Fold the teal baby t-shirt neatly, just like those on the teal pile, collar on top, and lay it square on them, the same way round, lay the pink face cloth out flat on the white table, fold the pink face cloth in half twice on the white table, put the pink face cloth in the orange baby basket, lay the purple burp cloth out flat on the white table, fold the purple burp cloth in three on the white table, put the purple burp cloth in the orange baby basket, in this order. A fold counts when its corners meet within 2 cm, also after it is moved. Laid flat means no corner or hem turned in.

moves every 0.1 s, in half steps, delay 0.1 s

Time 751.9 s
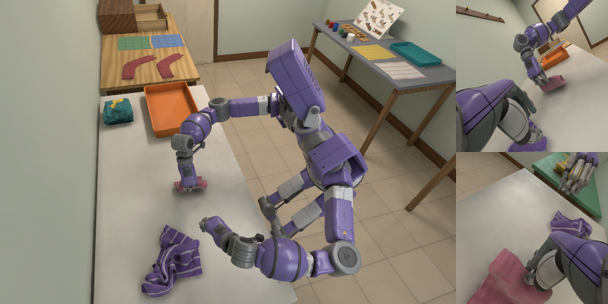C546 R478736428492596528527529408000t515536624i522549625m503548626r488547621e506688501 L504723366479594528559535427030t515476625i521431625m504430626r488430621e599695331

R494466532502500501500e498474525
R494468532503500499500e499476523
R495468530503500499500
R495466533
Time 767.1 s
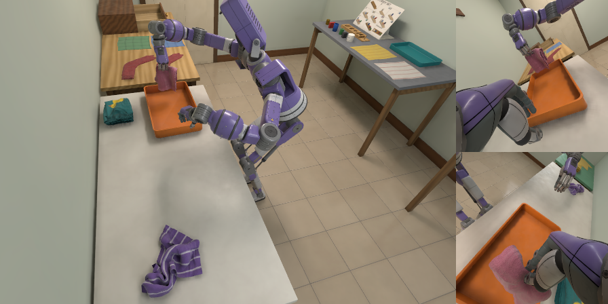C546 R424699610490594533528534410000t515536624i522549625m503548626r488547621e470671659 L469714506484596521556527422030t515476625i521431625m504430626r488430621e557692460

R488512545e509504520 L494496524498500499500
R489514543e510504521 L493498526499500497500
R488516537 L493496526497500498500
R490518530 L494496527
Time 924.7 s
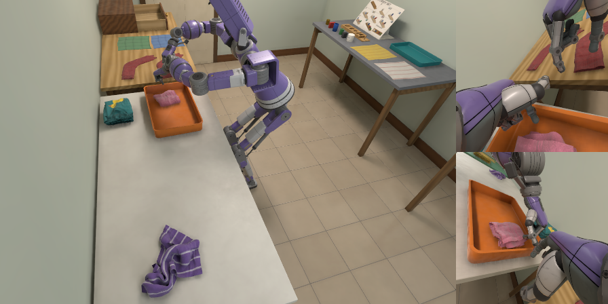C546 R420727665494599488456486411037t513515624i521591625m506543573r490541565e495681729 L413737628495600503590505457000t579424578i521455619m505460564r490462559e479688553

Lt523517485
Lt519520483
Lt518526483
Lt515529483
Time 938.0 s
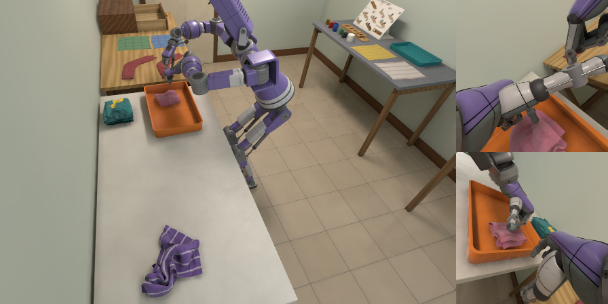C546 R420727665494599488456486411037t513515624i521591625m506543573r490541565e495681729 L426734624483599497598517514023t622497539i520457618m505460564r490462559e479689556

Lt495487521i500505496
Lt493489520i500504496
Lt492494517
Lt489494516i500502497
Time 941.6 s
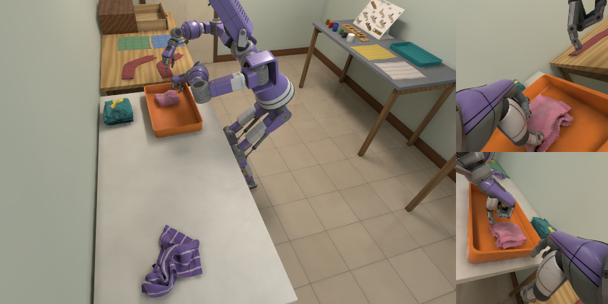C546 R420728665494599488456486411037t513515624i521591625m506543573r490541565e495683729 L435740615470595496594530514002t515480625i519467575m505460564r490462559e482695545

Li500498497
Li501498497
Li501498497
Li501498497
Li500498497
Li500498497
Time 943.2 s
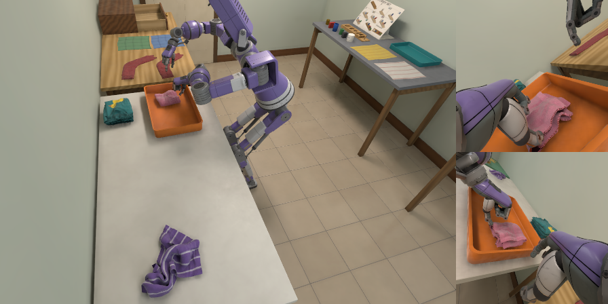C546 R420727665494599488456486411037t513515624i521591625m506543573r490541565e495683729 L437743614467594495593533513006t515480625i520458564m505460564r490462559e482696544

L503520495
L501522496
L495522497
L493520496
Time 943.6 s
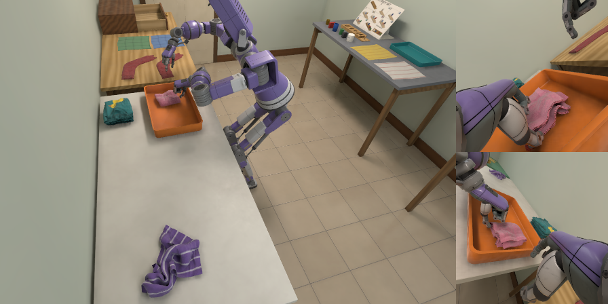C546 R420727665494599488456486411037t513515624i521591625m506543573r490541565e495683729 L437747613466594494593535513006t515480625i520458564m505460564r490462559e483699544

L491514496e501498498
L489508495
L486502496
L484502495
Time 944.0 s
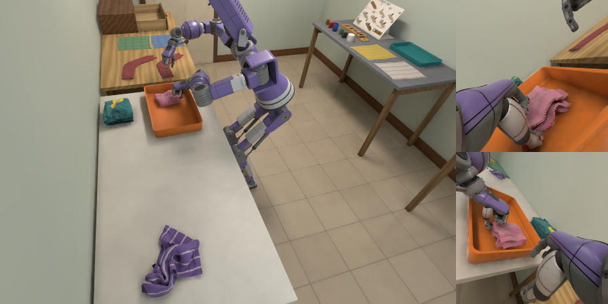C546 R420727665494599488456486411037t513515624i521591625m506543573r490541565e495682729 L435750612466594494593535513006t515480625i520458564m505460564r490462559e483699544

L486500496
L489500495
hold
hold
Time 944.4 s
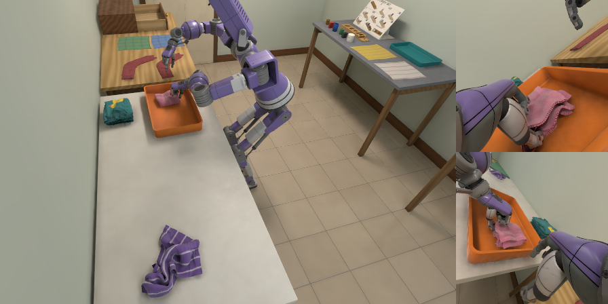C546 R420727665494599488456486411037t513515624i521591625m506543573r490541565e495682729 L432750611466594494593534513007t515480625i520458564m505460564r490462559e483699543

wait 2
L498502499502500501500
L497502498
L498502496
L502502494
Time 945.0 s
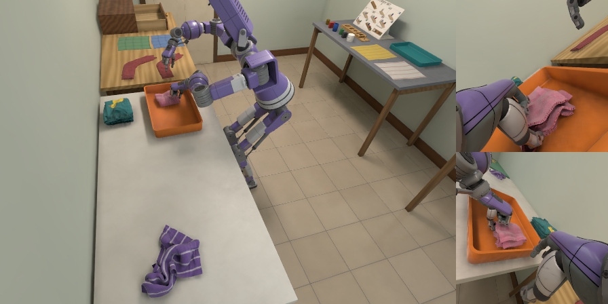C546 R420727665494599488456486411037t513515624i521591625m506543573r490541565e495682729 L432750611466594495593535513007t515480625i520458564m505460564r490462559e484699543

L504502491
L505500489
L507500490
L505500492
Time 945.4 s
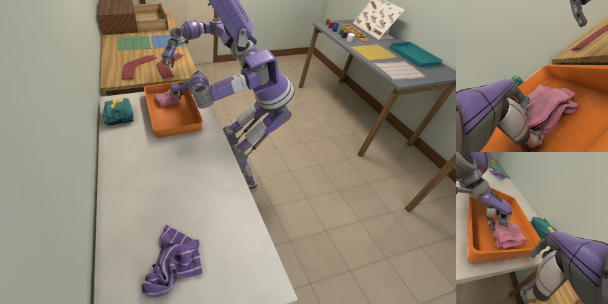C546 R420727665494599488456486411037t513515624i521591625m506543573r490541565e495682729 L433750609466594495593535513006t516480625i520458564m505460564r490462559e484699541

L504502493
L502500497
L501500498
hold
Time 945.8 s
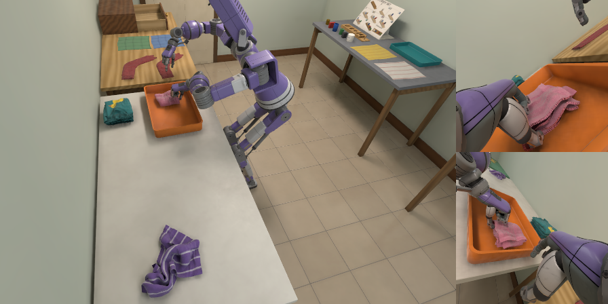C546 R420727665494599488456486411037t513515624i521591625m506543573r490541565e495682729 L433750608466594495593535514006t516480625i520458564m505460564r490462559e485700540

hold
Lt499501500
hold
Lt499502500
L499500504
L500502512
L500502514501498498500
L498502513e493496515
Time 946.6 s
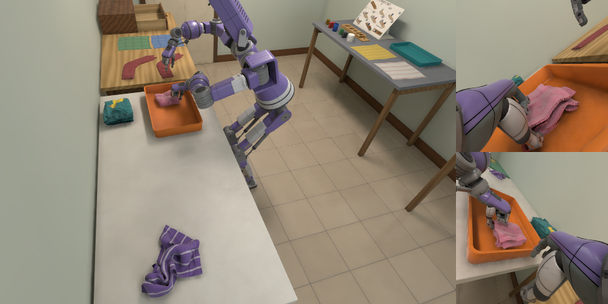C546 R420727665494599488456486411037t513515624i521591625m506543573r490541565e495682729 L433750609466594495593535513008t515482625i520458564m505460564r490462559e485700541

L498500513
L498500511t500499500
L500500507
hold
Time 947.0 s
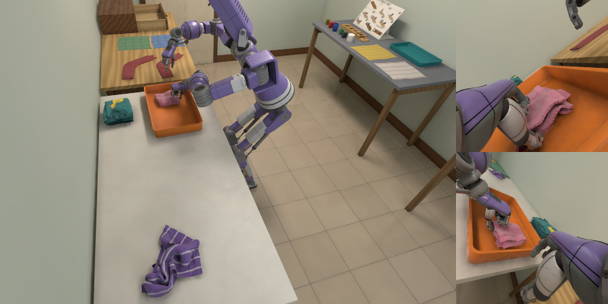C546 R420727665494599488456486411037t513515624i521591625m506543573r490541565e495683729 L433750612466594495593534514008t515482625i520458564m505460564r490462559e483700544

hold
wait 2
L504496505498500499500
L507490507
L506482513498502499500
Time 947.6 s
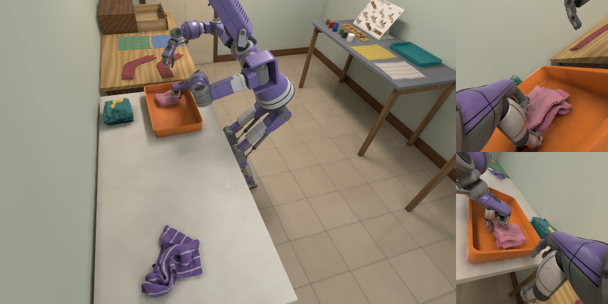C546 R420727665494599488456486411037t513515624i521591625m506543573r490541565e495683729 L433750612467594495593534514007t515481625i520458564m505460564r490462559e483700544

L504478517499504497500
L500472519502510494500
L494468520502514489500
L491470521502516487500
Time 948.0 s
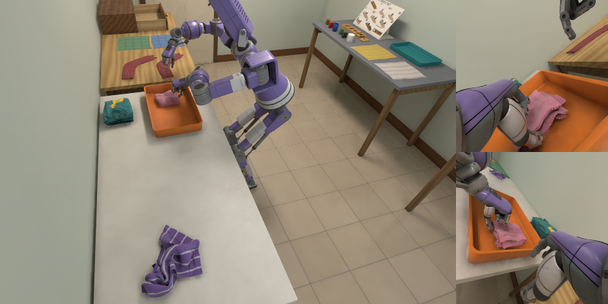C546 R420727665494599488456486411037t513515624i521591625m506543573r490541565e495683729 L434746616469595496594532511007t515481625i520458564m505460564r490462559e482698546

L490474522501514484500
L489480524500514481500e492474509
L488488526500514481500e491476513
L483492527501512484500
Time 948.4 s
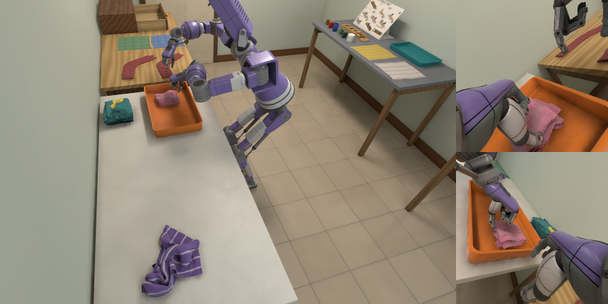C546 R420727665494599488456486411037t513515624i521591625m506543573r490541565e495683729 L433741620479598499598521501007t515481625i520458564m505460564r490462559e481693546

L481494526501510484500
L479494525500508486500
L480498523499508487500
L484498518499506490500
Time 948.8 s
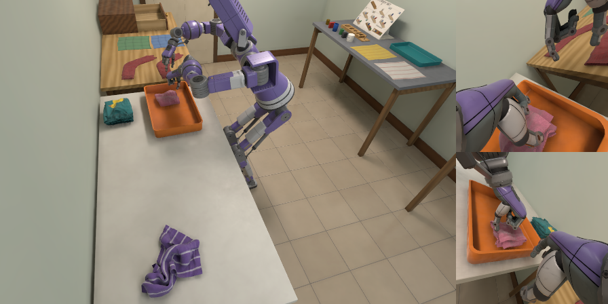C546 R420727665494599488456486411037t513515624i521591625m506543573r490541565e495683729 L430739626491600500599509493007t515481625i520458564m505460564r490462559e479690551

L490498512500504493500
L494500506
hold
L500500500
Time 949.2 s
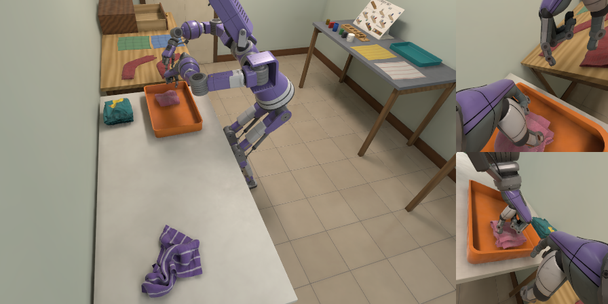C546 R420727665494599488456486411037t513515624i521591625m506543573r490541565e495683729 L427739629497600500599503490007t515481625i520458564m505460564r490462559e479689554

hold
Lt500506500i500502503
Lt500502500i501502504
Li501500506
Li502499507
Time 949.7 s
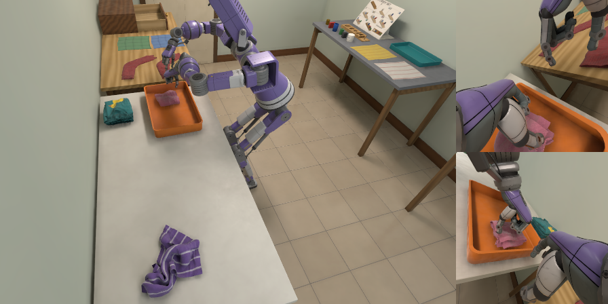C546 R420727665494599488456486411037t513515624i521591625m506543573r490541565e495683729 L427739629496600500599504490009t515484625i520459566m505460564r490462559e479689554

Li501499507
Li501498507
Li500497508
Li500497508
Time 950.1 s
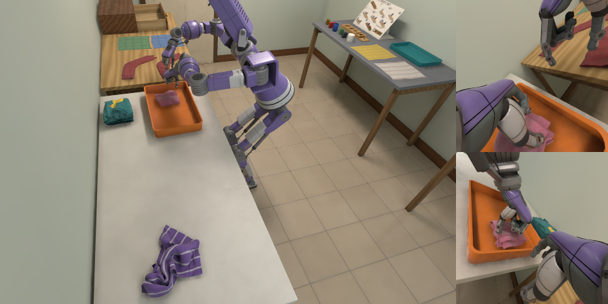C546 R420727665494599488456486411037t513515624i521591625m506543573r490541565e495683729 L427739629496600500599504490009t515483625i522458575m505460564r490462559e479689554

Li500496507
Li500496507
Li500497506
Li499498505
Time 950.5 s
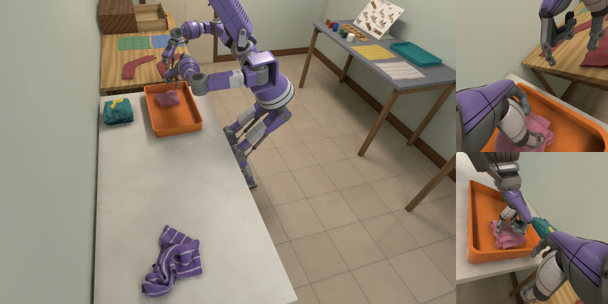C546 R420727665494599488456486411037t513515624i521591625m506543573r490541565e495683729 L427739629496600500599504490011t515483625i522454584m505460564r490462559e479689554

Li499499504
Li500500504
Li500500504
Li500500504
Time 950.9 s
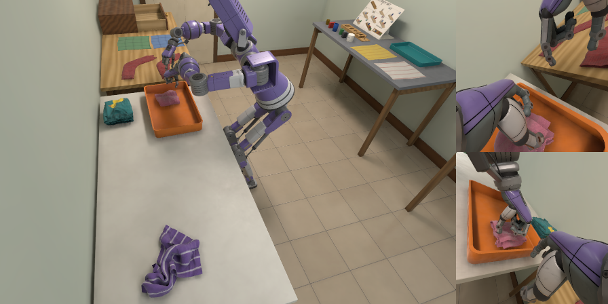C546 R420727665494599488456486411037t513515624i521591625m506543573r490541565e495683729 L427739629496600500599504490012t515483625i521452591m505460564r490462559e479689554

Li500500504
Li500500504
Li500499504
Lt500501500i500499504
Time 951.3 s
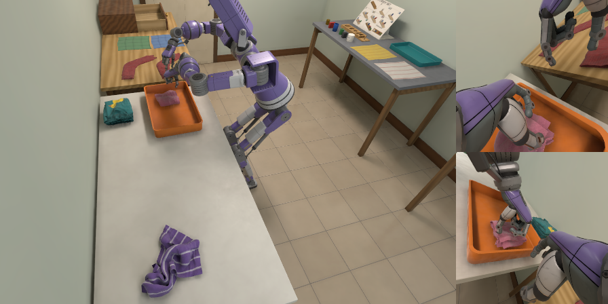C546 R420727665494599488456486411037t513515624i521591625m506543573r490541565e495683729 L427739629496600500599504490012t515483625i521452596m505460564r490462559e479689554

Li500499504
Li500499504
Lt500499500i500499504
Li500499504
Li500498504
Lt500502500i500498504
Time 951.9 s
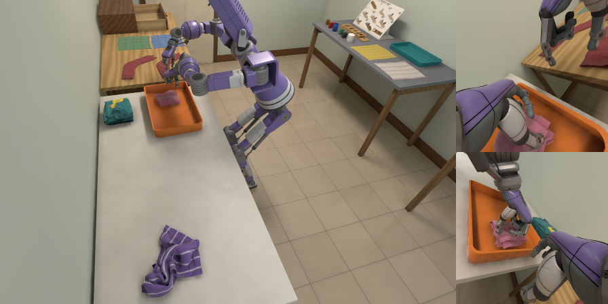C546 R420727665494599488456486411037t513515624i521591625m506543573r490541565e495683729 L427739629496600500599504490013t515483625i521450605m505460564r490462559e479689554

Li499498504
Lt500501500i499498504
Lt500499500i500498504
Li500498504
Li500497503
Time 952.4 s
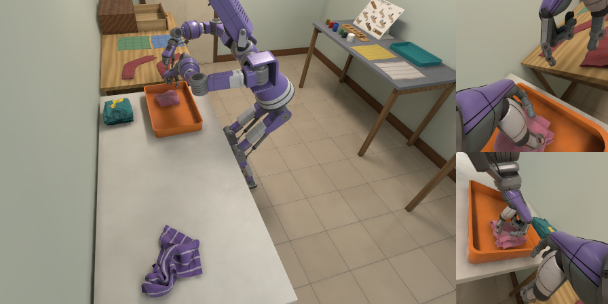C546 R420727665494599488456486411037t513515624i521591625m506543573r490541565e495683729 L427739629496600500599504490016t515484625i521446611m505460564r490462559e479689554

Lt500500499i500497503
Li500497503
Li500498503
Li500498503
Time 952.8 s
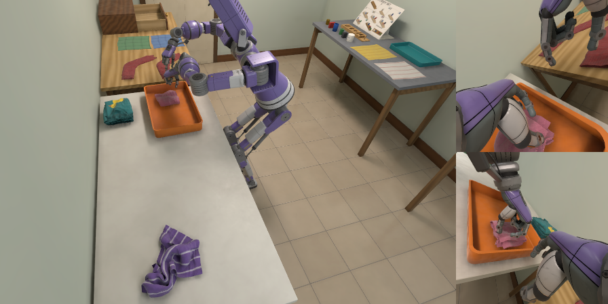C546 R420727665494599488456486411037t513515624i521591625m506543573r490541565e495683729 L427739629496600500599504490017t515483624i521442616m505460564r490462559e479689554

Li500497503
Li500497503
Li500496503
Li500496503
Li500496502
Li500496502
Li500496502
Li500497502
Li500497502
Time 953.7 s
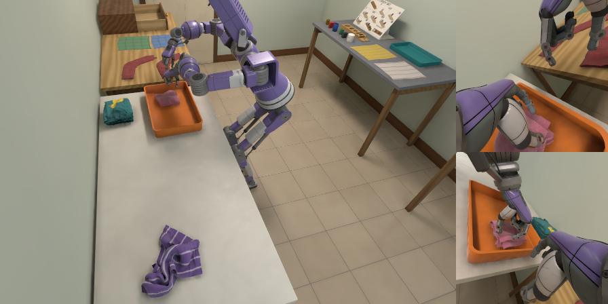C546 R420727665494599488456486411037t513515624i521591625m506543573r490541565e495683729 L427739629496600500599504490022t515483624i521432623m505460564r490462559e479689554

Li500497502
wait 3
L498504499499496497500
L497510498499492497500
L495516497499486497500
L492518495501484496500
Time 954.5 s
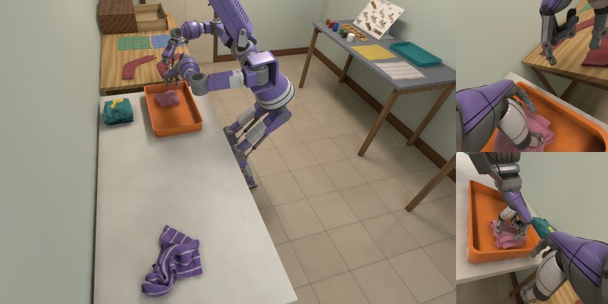C546 R420727665494599488456486411037t513515624i521591625m506543573r490541565e495683729 L427740628498600500600502493024t515483624i521429626m505460564r490462559e479690555

L491520496501482496500
L491520496499482494500
L493518496499484494500
L495512497499488497500
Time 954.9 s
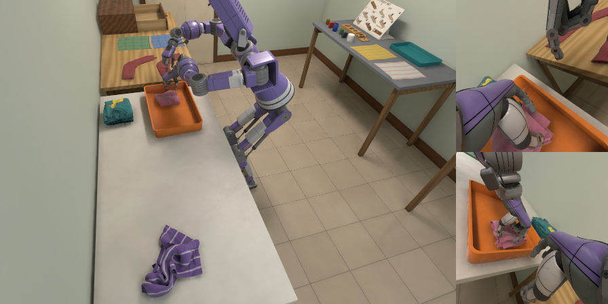C546 R420727665494599488456486411037t513515624i521591625m506543573r490541565e495683729 L425744627501600500600499506024t515483624i521429626m505460564r490462559e479692558

hold
hold
hold
hold
hold
